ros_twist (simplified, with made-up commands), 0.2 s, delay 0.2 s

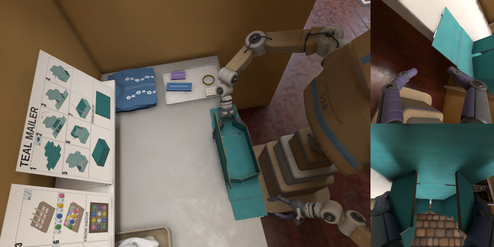R 438 -112 826, -1 77 -64, -100 -2 0, 126, tips 0 -86 138, 0 86 138. L 322 261 786, 70 -27 -66, 30 -73 61, 64, tips 0 40 146, 0 -40 147. Base. Camera 648 360 1942, 1 -46 -89, -99 14 -9

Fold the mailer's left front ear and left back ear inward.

right_twist: {linear: {x: 0.000, y: 0.000, z: 0.000}, angular: {x: 0.00, y: 0.00, z: 0.00}}
right_gripper: {position: 0.126}
right_thumb: {thumb_x: 0.000, thumb_y: 0.000, thumb_z: 0.000}
right_index: {index_x: 0.000, index_y: 0.000, index_z: 0.000}
left_twist: {linear: {x: 0.007, y: 0.000, z: -0.093}, angular: {x: 0.00, y: 0.01, z: 0.05}}
left_gripper: {position: 0.064}
left_thumb: {thumb_x: 0.000, thumb_y: 0.000, thumb_z: 0.000}
left_index: {index_x: 0.000, index_y: 0.000, index_z: 0.000}
cmd_vel: {linear: {x: 0.000, y: 0.000}, angular: {z: 0.00}}
